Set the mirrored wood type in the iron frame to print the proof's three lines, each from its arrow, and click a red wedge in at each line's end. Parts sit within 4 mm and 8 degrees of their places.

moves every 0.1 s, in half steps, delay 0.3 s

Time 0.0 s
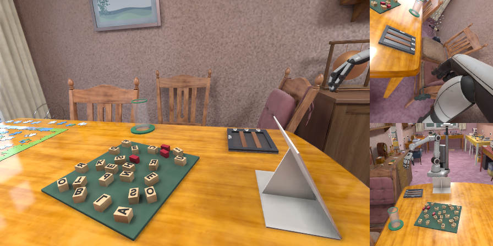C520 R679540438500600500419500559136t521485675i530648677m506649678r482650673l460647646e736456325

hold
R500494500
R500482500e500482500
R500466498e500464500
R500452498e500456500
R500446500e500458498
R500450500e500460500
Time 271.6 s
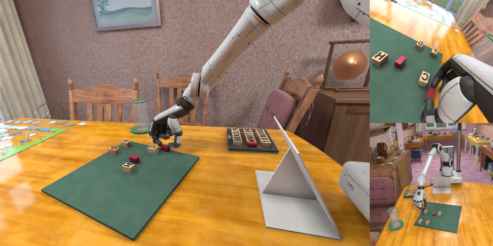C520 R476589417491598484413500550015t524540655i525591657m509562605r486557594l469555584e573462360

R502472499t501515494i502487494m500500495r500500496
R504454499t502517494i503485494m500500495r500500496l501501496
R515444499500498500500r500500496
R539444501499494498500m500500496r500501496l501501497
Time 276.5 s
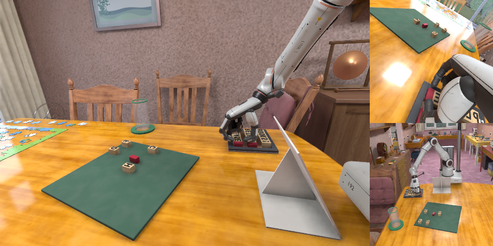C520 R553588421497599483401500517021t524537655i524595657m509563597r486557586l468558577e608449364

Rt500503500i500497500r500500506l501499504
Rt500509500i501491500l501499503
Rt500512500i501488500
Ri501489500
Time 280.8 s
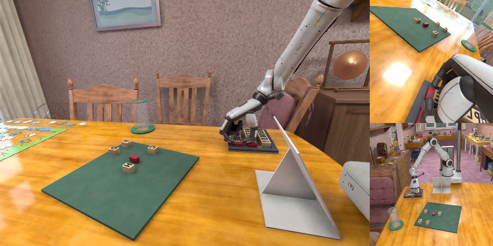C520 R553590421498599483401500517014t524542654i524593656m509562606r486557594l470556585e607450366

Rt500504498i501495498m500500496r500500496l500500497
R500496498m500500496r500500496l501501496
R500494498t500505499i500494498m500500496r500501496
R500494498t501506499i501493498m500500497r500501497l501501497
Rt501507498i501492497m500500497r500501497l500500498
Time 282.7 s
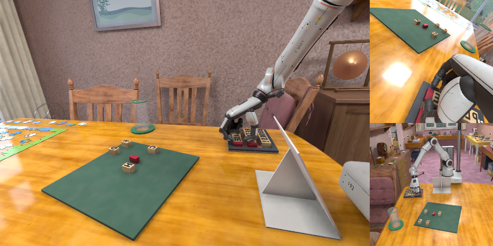C520 R553586421497599483401500517021t524537655i524596656m509562604r486557590l470556583e608448363

R411470502500514500500
R389484501500518500500
R375492500502520500500
R370500494502520500500
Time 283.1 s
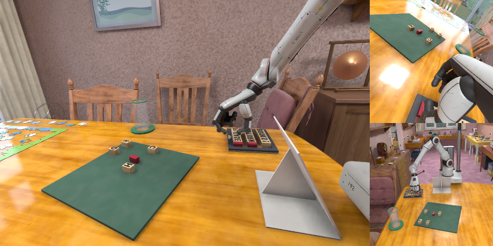C520 R541578421496598483403501524021t524537655i524596656m509562605r486557593l469556584e604446359

R371500488502518500500
R369498482501518502500
R370498476503516503500
R372498466503514503500
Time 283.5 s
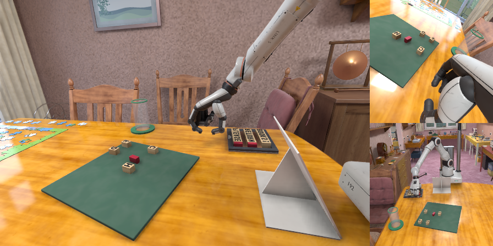C520 R509578420495598483408502539021t524537655i524596656m509562605r486557593l469556585e593449358

R374498460503512503500
R379498455501510502500
R382498450501508502500
R389498447503506505500
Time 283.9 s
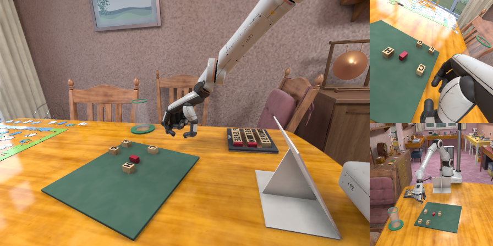C520 R485578414494599484412502547021t524537655i524596656m509562605r486557593l469556585e581454355

R396502445503506505500
R411516450501504502500
R426528458
R453536473501502502500
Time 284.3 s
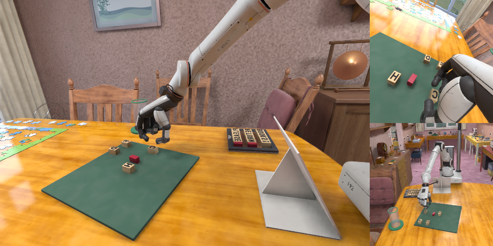C520 R461578403492599485414501551021t524537655i524596656m509562605r486557593l469556585e569460351

R475540484
R491534494
R498522500
R502508500
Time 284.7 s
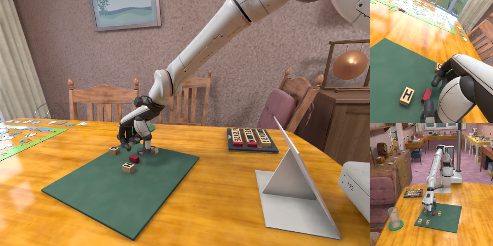C520 R449585396492599485415501552021t524537655i524596656m509562605r486557593l469556585e561467350

hold
hold
hold
Rt500503500i500497500
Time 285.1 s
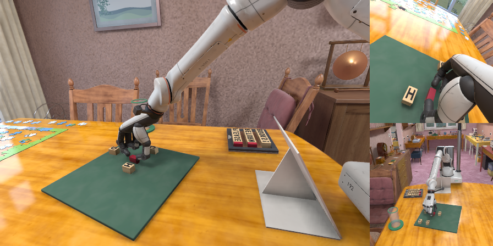C520 R449589396492599485415501552021t524537655i524596656m509562605r486557593l469556585e560468350

Rt500505500i500495500
hold
Rt500503500i500495500
Ri500496500
Rt500502498i501495498m500500499r500500499l501500499
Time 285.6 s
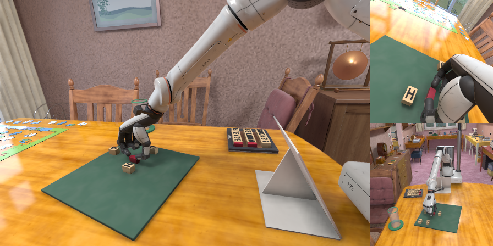C520 R449589396492599485415500552015t524541655i524592656m509562605r486557593l469556585e560468350

R502488499t501509496i502490495m500500496r500500496l501501496
R502474499t502514494i503486493m500500495
R506456501m500500495r500500496l501501496
R514446501t502517493i503484493m500500496r500500496l501501497
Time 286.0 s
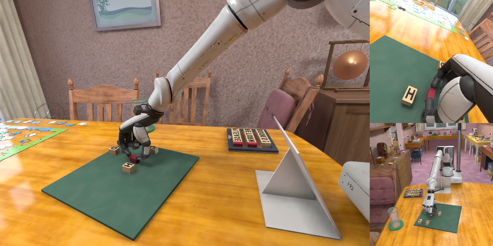C520 R449588396492599485415501552015t524540655i525590656m509562603r486557592l470556583e560468350

R534446504498498500500i502484493m500500496r500500496l501501497
R558452507m500500496r499501496l500501497
R588468512497498497500m500500496r499501496l500500497
R609482515497496497500m500500496r500501496l500501497
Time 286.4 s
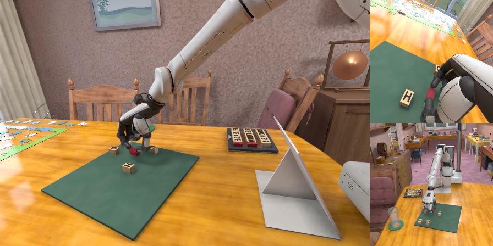C520 R454577397491599485415500552014t524540655i525590657m509562597r486557586l470558578e565462348

R623494517497496497500i503485493m500500496r500501496l500501497
R630498516497494497500
R632500516497494495500t501516493m500501497r499502498l500501498
R633500519497492495500
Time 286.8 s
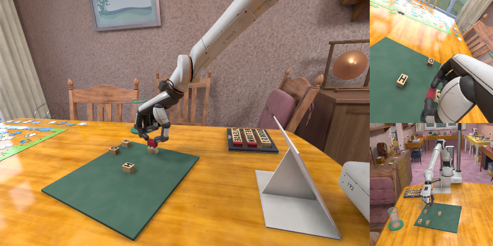C520 R474573400492598484414501551015t525540655i525590657m509562592r486558581l469559574e578451347

R630500516497492495500
R630502516497490495500
R630502516495488495500
R632502516495488495500
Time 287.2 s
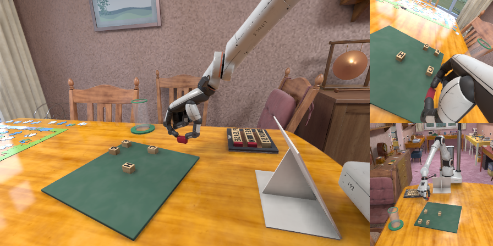C520 R502573404494598483411503546015t525540655i525590657m509563589r486560580l469560572e592444347

R632502516497488495500
R630500516497486495500
R628500515497484495500
R628502515496484493500
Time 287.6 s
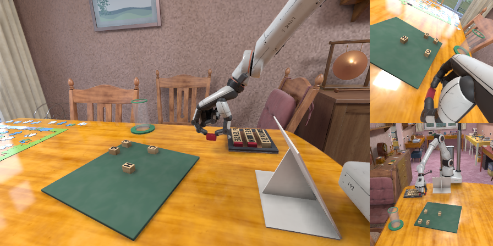C520 R533573408497598481408505538015t525540655i525590657m509563589r486560580l469560572e603440346

R627502517496484493500
R627504517497482495500
R616512515497482495500
R598522513497486495500
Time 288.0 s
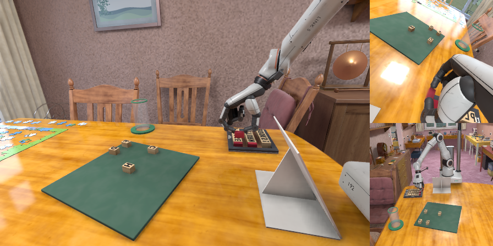C520 R560573412502598480404507527015t525540655i525590657m509563589r486560580l469560572e612439347

R568530508497490495500
R542536504
R520532503499496496500
R506520501
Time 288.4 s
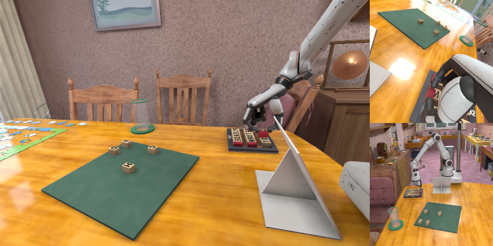C520 R579578414504598479402508518015t525540655i525590657m509563589r486560580l469560572e617441353

hold
hold
R500500498
hold
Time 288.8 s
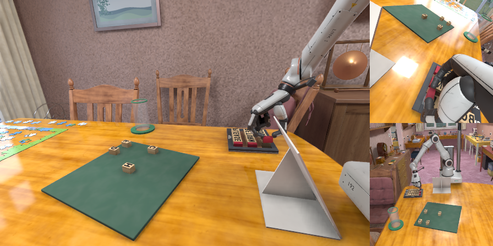C520 R580582415506597479402510517015t525540655i525590657m509563589r486560580l469560572e617443357

hold
hold
R499498498
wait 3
R499500498502502499500
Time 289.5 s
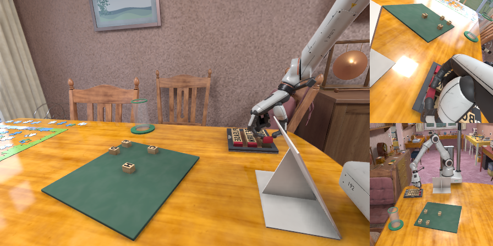C520 R580582415506598479402510517015t525540655i525590657m509563589r486560580l469560572e617443357

R500504498507504497500
R500514498
R500520498
R500516498
hold
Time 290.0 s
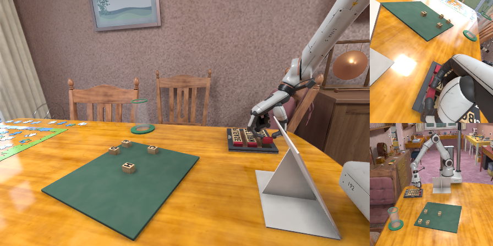C520 R580584415507598481402511519015t525540655i525590657m509563589r486560580l469560572e617443356

hold
hold
R498502500
R498506500
R498508500
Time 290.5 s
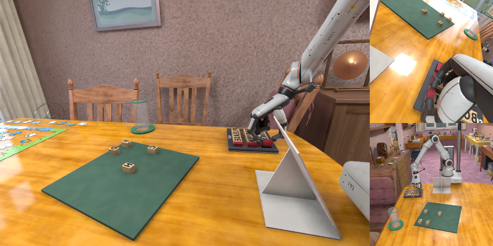C520 R580586415507598481402511519015t525540655i525590657m509563589r486560580l469560572e617443357

R498504500
R498504500501500502500
R500504498502500509500
R505508497502500511500
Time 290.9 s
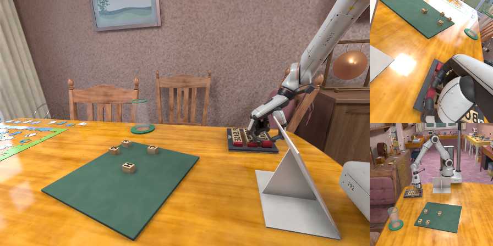C520 R580587415507598481402511519015t525540655i525590657m509563589r486560580l469560572e617444358

R506508499502500511500
R504510499502500509500
hold
hold
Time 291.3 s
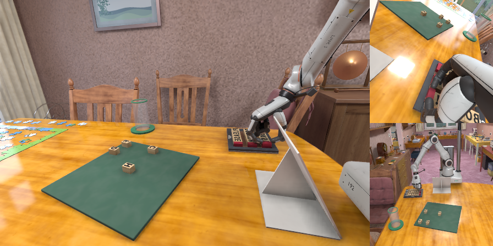C520 R580589415502598483402505519015t525540655i525590657m509563589r486560580l469560572e618445360

R499500498
hold
hold
hold
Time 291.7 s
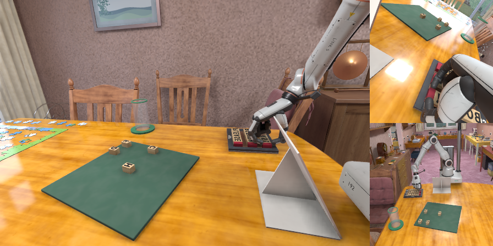C520 R580589415499599483402502519015t524540655i525590657m509563589r486560580l469560572e619446361

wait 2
Rt501509497i501492497m500501500
R500498498t500501500i500499500m500501500
Rt500499500i500501500m500499500
Rt500498500i500502500m500499500
Rt500497500i500503500
R500498500i499505500m500499505r500498503l500499502
